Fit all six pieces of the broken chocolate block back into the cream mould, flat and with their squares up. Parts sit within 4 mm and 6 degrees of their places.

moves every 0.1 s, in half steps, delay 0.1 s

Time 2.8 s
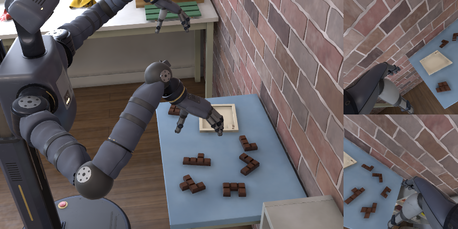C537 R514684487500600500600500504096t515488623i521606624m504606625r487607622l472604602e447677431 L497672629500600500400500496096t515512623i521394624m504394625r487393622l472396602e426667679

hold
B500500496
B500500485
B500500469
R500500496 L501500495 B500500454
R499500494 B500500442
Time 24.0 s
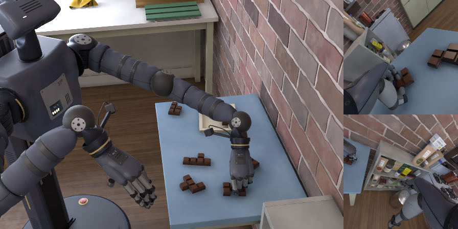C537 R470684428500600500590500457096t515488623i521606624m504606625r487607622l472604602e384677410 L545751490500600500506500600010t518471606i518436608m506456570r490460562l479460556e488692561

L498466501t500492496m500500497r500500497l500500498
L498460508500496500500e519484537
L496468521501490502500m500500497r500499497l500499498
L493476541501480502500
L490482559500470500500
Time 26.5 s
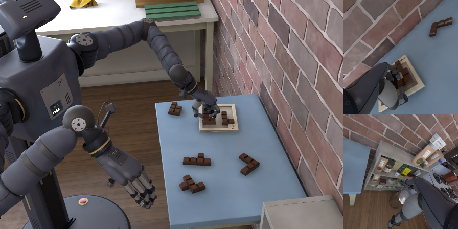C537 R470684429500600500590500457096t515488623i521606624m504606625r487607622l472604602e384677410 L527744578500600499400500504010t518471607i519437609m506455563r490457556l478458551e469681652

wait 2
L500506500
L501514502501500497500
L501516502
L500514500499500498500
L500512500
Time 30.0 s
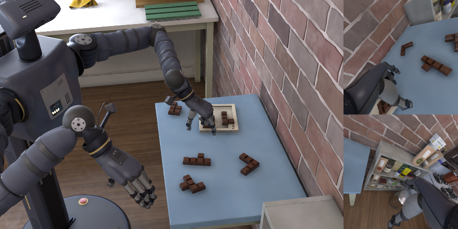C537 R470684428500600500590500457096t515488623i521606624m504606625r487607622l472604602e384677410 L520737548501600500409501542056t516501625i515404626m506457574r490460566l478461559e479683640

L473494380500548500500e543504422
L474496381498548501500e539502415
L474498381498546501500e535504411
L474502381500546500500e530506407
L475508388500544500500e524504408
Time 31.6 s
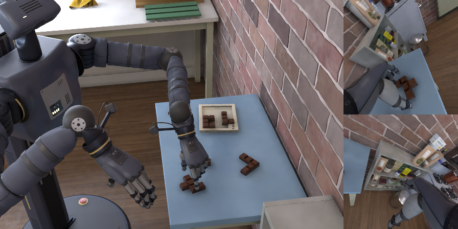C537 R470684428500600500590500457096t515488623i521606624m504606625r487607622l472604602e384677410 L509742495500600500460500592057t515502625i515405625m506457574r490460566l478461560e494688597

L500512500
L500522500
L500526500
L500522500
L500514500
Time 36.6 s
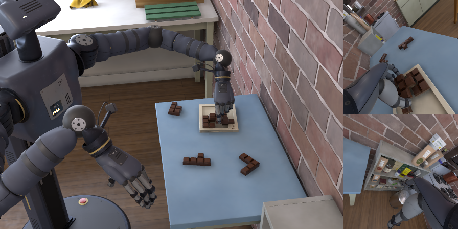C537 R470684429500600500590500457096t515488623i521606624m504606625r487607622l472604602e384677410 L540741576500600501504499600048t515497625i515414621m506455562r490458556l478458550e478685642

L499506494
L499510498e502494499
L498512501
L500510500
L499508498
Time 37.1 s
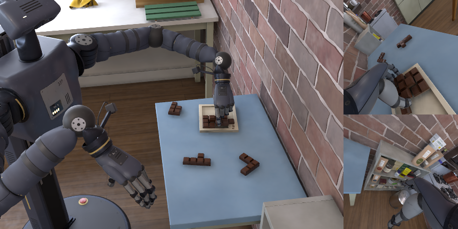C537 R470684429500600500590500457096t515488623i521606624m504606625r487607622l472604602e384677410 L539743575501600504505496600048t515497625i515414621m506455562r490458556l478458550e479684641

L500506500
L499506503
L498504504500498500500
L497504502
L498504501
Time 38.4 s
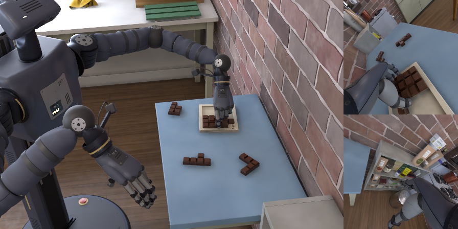C537 R470684429500600500590500457096t515488623i521606624m504606625r487607622l472604602e384677410 L539745576501600504504496600050t515498624i515412622m506455562r490457556l478458551e478685641

Lt500503500i500497504
Lt500504500i500497503
Li500494501m500501505r500500503l500502504
Li500494500m500502507r500501503l500501503
Lm500501508r500501507l501502506
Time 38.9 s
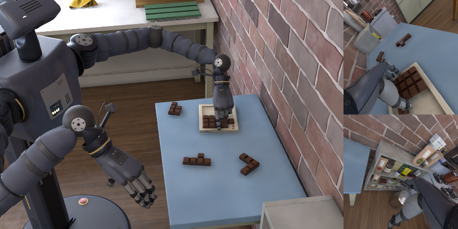C537 R470684429500600500590500457096t515488623i521606624m504606625r487607622l472604602e384677410 L539745576501600504504496600057t515503624i515406626m506456565r490458558l478459552e478685641

L500494500i500499500m500500506l501501502
L500486500m500500505l501502503
L500480500r500501503l501501503
L498478501m500500502r500500502
L500484500r500500502
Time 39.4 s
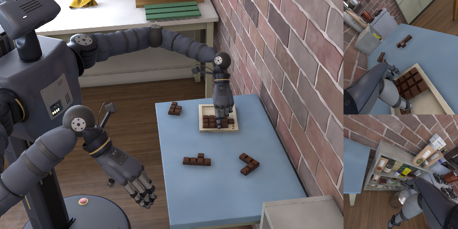C537 R470684429500600500590500457096t515488623i521606624m504606625r487607622l472604602e384677410 L539742576501600504504496600058t515503624i515404626m506457574r491460564l479462558e478684641

L501494502
Ll500499501
hold
L501498497t500496500i500503500
L503490489500498500500t500492498i500510494
L508482477500492500500t500489491i500510492
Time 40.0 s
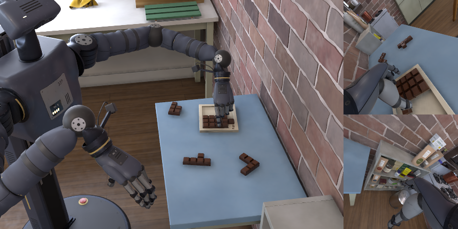C537 R470684429500600500590500457096t515488623i521606624m504606625r487607622l472604602e384677410 L539740575501600504504496600055t516501625i515406626m506457574r491460566l479461560e478683642

L515480457498486501500t499488486i500512485
L523484439498480501500t500489484i501511486
L527488427500474500500t501488489i501510490
L527492422500472500500t502488494i502510496
L526496421497474499500t500497498i500500499
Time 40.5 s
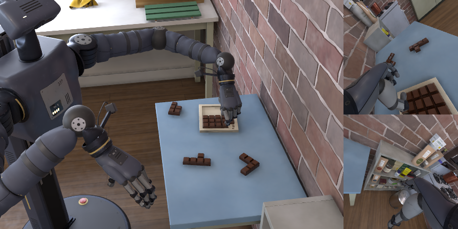C537 R470684429500600500590500457096t515488623i521606624m504606625r487607622l472604602e384677410 L545736561500600503486497599026t516482607i516425608m506457574r491460566l479461560e483683635

L529500421497474499500t500499500i500502500e525494451
L529502421499472498500t500499500i500502500e527494446
L529502421499472498500e525498442
L529508421499474498500t501497500e523502436
L529508421499474498500t500498499i500502499e521500433
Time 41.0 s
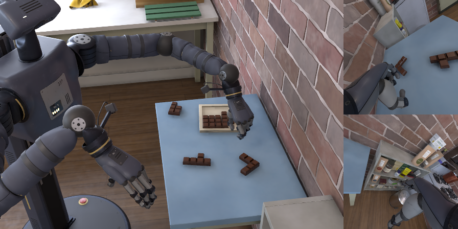C537 R470684429500600500590500457096t515488623i521606624m504606625r487607622l472604602e384677410 L552737539499600502462498592019t517477606i517430607m506457574r491460566l479461560e490683620

L526512421499472498500t500499500i500501500e519498429
L527516422499472498500t500499499i500503499
L526520425499474498500t501496499i501505499m500500497r500500497l500500497
L524524433499476498500t500500501i500499501m500500501r499500500l500501500
L518526451499482498500t500501501m500500501l500500501
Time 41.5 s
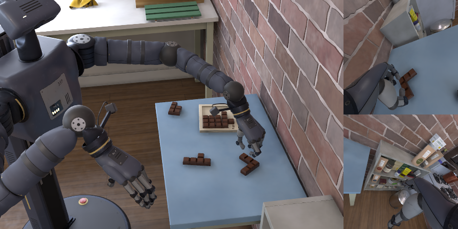C537 R470684428500600500590500457096t515488623i521606624m504606625r487607622l472604602e384677410 L560741518499600501440499580014t517474605i518434606m506457573r491460564l479461558e495683600

L511524471499490498500r500500502
L506518487499496498500t500501500
L501514497
hold
hold
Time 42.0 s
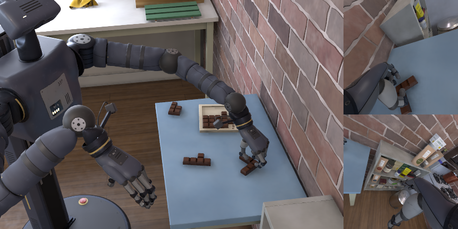C537 R470684429500600500590500457096t515488623i521606624m504606625r487607622l472604602e384677410 L562746513500600500435500576017t517475606i517431608m506457574r490460566l479461560e495686591

L500500500
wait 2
L500506500
L500512500
L500518500
L500520500
L500518500
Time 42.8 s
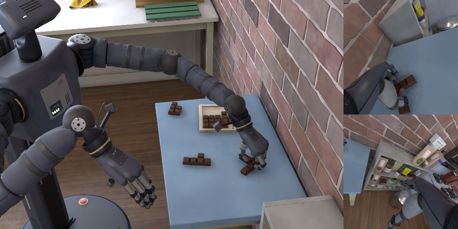C537 R470684428500600500590500457096t515488623i521606624m504606625r487607622l472604602e384677410 L562748512500600500435500576017t517475606i517431608m506457574r490460566l479461560e495687590

L500514500
hold
hold
hold
Lt500495500i500505500
hold
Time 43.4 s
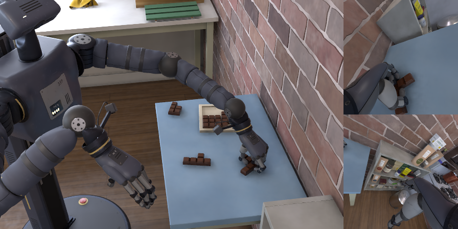C537 R470684428500600500590500457096t515488623i521606624m504606625r487607622l472604602e384677410 L562751512500600500435500576017t517475606i517431608m506457574r490460566l479461560e494689589

Li501505500
Li501506500
Lt500501499i500502498l500500499
Lt501498498i501505497m500500497r500500498l500500498
Lt501494497i501506496r500500497l501500497
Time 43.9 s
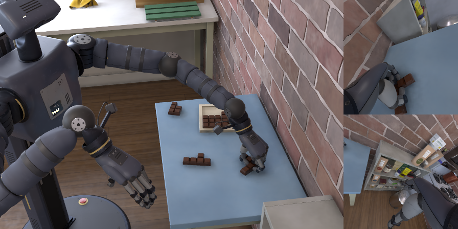C537 R470684428500600500590500457096t515488623i521606624m504606625r487607622l472604602e384677410 L562751512500600500435500576012t517473606i518436608m506457574r490460566l479461560e494689589

Lm500500497
L500496500t500493497i501508497m500500497r500500497l501500497
L500490500m500500497r500500497
L500480500m500500497l500500498
L498466501t500493497m500500497r500500497l500500498
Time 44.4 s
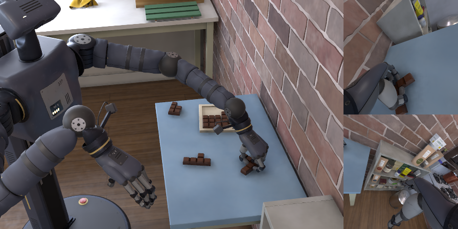C537 R470684428500600500590500457096t515488623i521606624m504606625r487607622l472604602e384677410 L562750512500600500435500576010t518471606i518436608m506456570r490460562l479461556e494689590

L497462506500504500500
L493468516500512500500m500500497r500500497l500499498
L487476533500526500500
L478480554500542500500m500500497r499499498l500499498e496496558
L472482571500556500500
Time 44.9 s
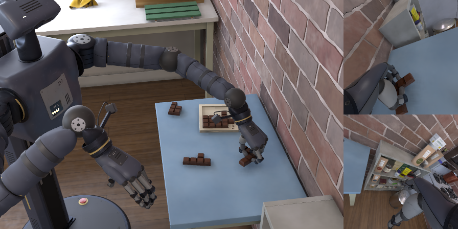C537 R470684428500600500590500457096t515488623i521606624m504606625r487607622l472604602e384677410 L560742516500600500443500582010t518471606i518436608m506456565r491460558l479460553e495686595

L467482579500564500500
L465486580500566500500m500499499r500499499l500499499
L466490582499566503500
L466492582499568503500
L466494582501568502500r500498499
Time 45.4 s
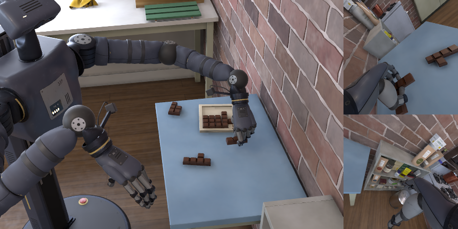C537 R470684429500600500590500457096t515488623i521606624m504606625r487607622l472604602e384677410 L552738536501600500496500600010t518471606i518436608m506456563r490459557l478459551e493687610

L466496582500566500500e496492518
L464496583500566500500
L464496583501568502500
L466498582501568502500
L466500582501566502500
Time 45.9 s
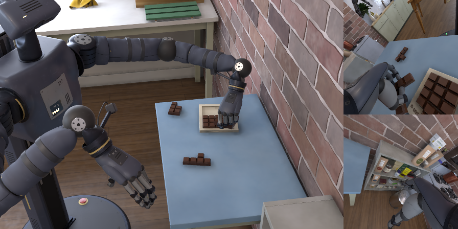C537 R470684429500600500590500457096t515488623i521606624m504606625r487607622l472604602e384677410 L543737558501600499555500584010t518471606i518436608m506455563r490457556l478458551e491686616

L466502582503566501500
L464504583503568501500e496492518
L463506581501568502500e493492525
L465510580501564502500e488492532
L467514576503562501500e486486536
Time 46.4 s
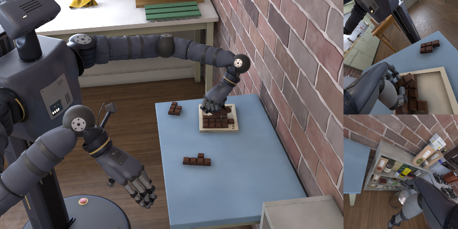C537 R470684429500600500590500457096t515488623i521606624m504606625r487607622l472604602e384677410 L533738582501600498595500530010t518471606i518436608m506455563r490457556l478458551e489684623

L474516563503552501500e487484530
L483516542501534502500
L490518522501518502500
L496518509
L499514503
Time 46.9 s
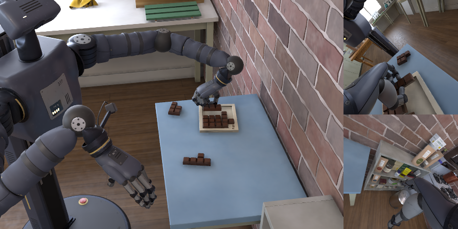C537 R470684429500600500590500457096t515488623i521606624m504606625r487607622l472604602e384677410 L528742594500600499600500497010t518471606i518436608m506455563r490457556l478458551e487683628

hold
hold
L500500500
hold
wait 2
L500504500501502497500
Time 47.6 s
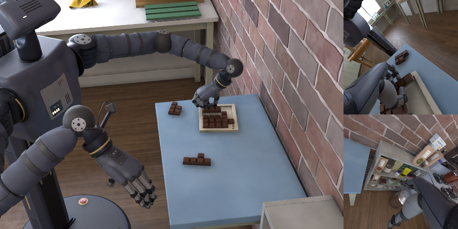C537 R470684429500600500590500457096t515488623i521606624m504606625r487607622l472604602e384677410 L528744594500600499600500497010t518471606i518436608m506455563r490457556l478458551e487684628

L497508499501504495500
L497510499
L500510500
L500510500
L500508500
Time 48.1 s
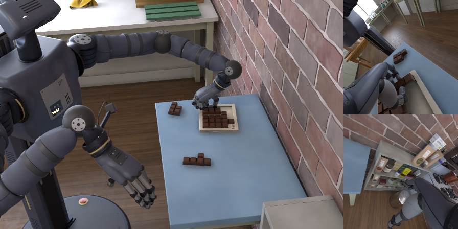C537 R470684429500600500590500457096t515488623i521606624m504606625r487607622l472604602e384677410 L528746594502600500600498495010t518471606i518436608m506455563r490457556l478458551e486684628

L500504500
L502502499
L501502497
L501504497
L501506497
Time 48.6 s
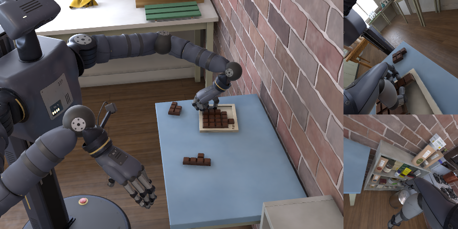C537 R470684429500600500590500457096t515488623i521606624m504606625r487607622l472604602e384677410 L528748594502600500600498495010t518471606i518436608m506455563r490457556l478458551e487685628

L500508500
L497508499
L495506499
hold
hold
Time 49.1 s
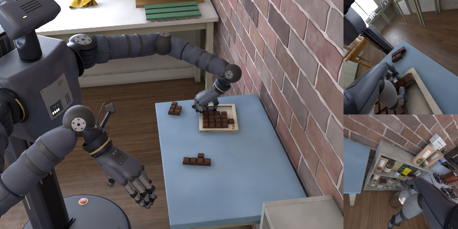C537 R470684429500600500590500457096t515488623i521606624m504606625r487607622l472604602e384677410 L527750594502600500600498495010t518471606i518436608m506455563r490457556l478458551e487686628

hold
Lt500496498i501504498
Lt500501500i500501500
L499498498t500502500i500499500
L499496498t500503501i500497500
L500490500t499504501i499495500
L501486502t499503500m500500501r500501501l500500501
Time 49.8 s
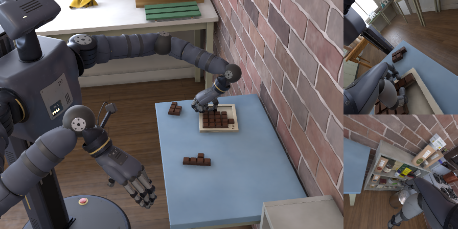C537 R470684429500600500590500457096t515488623i521606624m504606625r487607622l472604602e384677410 L527749593502600500600498495014t518473607i518434608m506455563r490457556l478458551e487686628

L500478500m500501505r500502504l500501504
L498474501t500500499m500502507l500501503
L498482501m500501507r500502506l501502505
Lm500500506r500500504l500500503
Lm500499504r500500503l500500503
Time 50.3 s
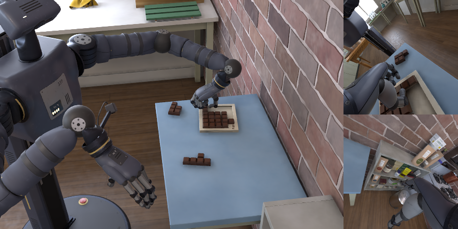C537 R470684429500600500590500457096t515488623i521606624m504606625r487607622l472604602e384677410 L527744594502600500600498495017t517476607i517431608m506457571r490460562l478460556e486684629

Lr500500502l500500502
L501500497t499504500i499496500m500500502r500501503
L498492488500492500500t498511502i498489501r500500502
L496482472500482500500r500500502l501500501
L493480447500466500500
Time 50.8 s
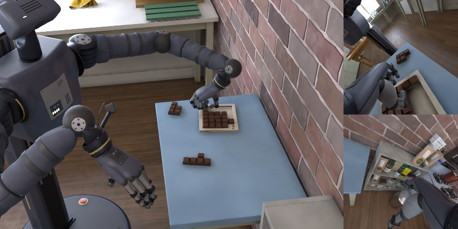C537 R470684429500600500590500457096t515488623i521606624m504606625r487607622l472604602e384677410 L527743592502600500600498499027t516482608i516424609m506457574r490460565l478460558e486684628

L490482423501452502500e506496487
L489486407499444503500l500501501e505498488
L488490401498440501500e504504491
L485494400498438501500e503508494
L487496400498436501500e501506497
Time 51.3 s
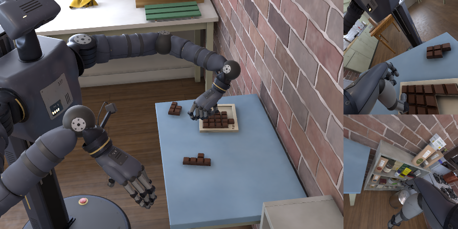C537 R470684428500600500590500457096t515488623i521606624m504606625r487607622l472604602e384677410 L524740569501600501589499545033t515486608i515420609m506457574r490460566l479461560e488684626

L486500398498436501500
L486502398498436501500
L487504400497438499500
L488508401497438499500
L487514404497440499500e505500485
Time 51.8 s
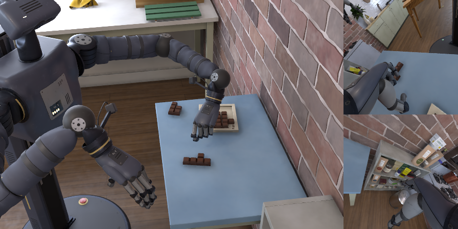C537 R470684428500600500590500457096t515488623i521606624m504606625r487607622l472604602e384677410 L521740542500600501549499587034t515486608i515420609m506457574r490460566l479461560e488686624

L487518413497446499500
L491518436499460498500
L493520460499474498500
L498516480
L500514496500496500500
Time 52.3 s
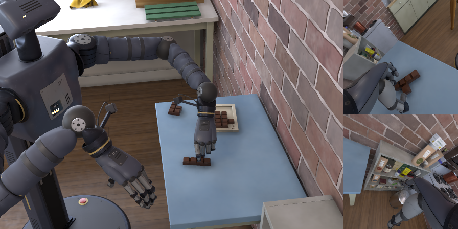C537 R470684428500600500590500457096t515488623i521606624m504606625r487607622l472604602e384677410 L518745524500600500513500599034t515486608i515420609m506457574r490460566l479461560e490687618

hold
L498504501
hold
hold
hold
L500504500
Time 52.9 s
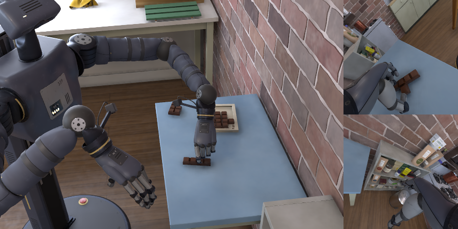C537 R470684429500600500590500457096t515488623i521606624m504606625r487607622l472604602e384677410 L518746524500600500513500599034t515486608i515420609m506457574r490460566l479461560e490688618

L500510500499500498500
L500518500
L500524500
L500520500
L500512500
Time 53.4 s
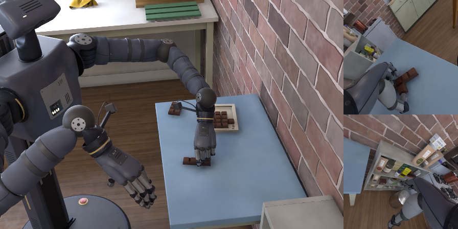C537 R470684429500600500590500457096t515488623i521606624m504606625r487607622l472604602e384677410 L518750524500600500513500599034t515486608i515420609m506457574r490460566l479461560e490689618

L500506500
hold
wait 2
Lt501494498i501505498
hold
Li501505499
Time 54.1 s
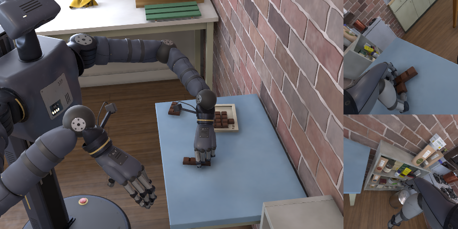C537 R470684429500600500590500457096t515488623i521606624m504606625r487607622l472604602e384677410 L518751524500600500513500599030t516484608i516422608m506457574r490460566l479461560e490690618

Lt500500501i500501500
Lt500497500i500504499m500500498r500500498l500500498
Lt500493499i501507498m500500497r500500497l501500497
L500496500m500500497
L500490500t501490497i502509497m500500497r500500497l501499497
